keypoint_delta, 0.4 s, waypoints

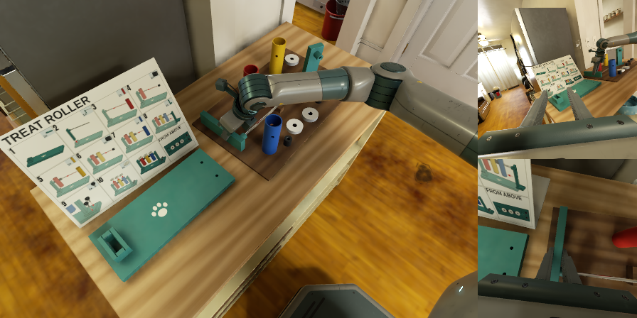R -33 714 556, -28 93 25, 66 0 75, 19. L -189 541 -63, -29 11 95, 95 12 28, 50. Base. Camera 1623, 0 84 54, 100 0 0

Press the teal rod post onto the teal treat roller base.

R483349497536509490517512453 L493546653570464491575475532 B500500500
